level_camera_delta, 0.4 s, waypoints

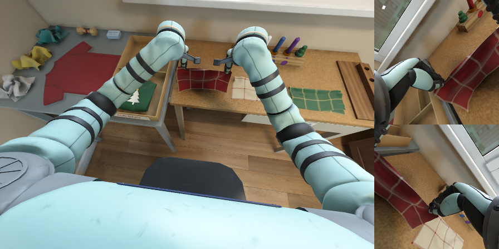R 156 427 410, 0 100 0, 10 0 100, 0, tips 13 30 105, 18 40 105, 3 39 106. L -22 426 434, 0 100 1, -17 1 -98, 0, tips 13 -34 105, 18 -39 105, 4 -41 105. Base. Head 7 59. Camera 1309, -2 93 37, 100 2 0

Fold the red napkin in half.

R497480476500500500500t501514495i499493497m500496498 L497481474500500500500t501489496i499506498m500503498 B500500500
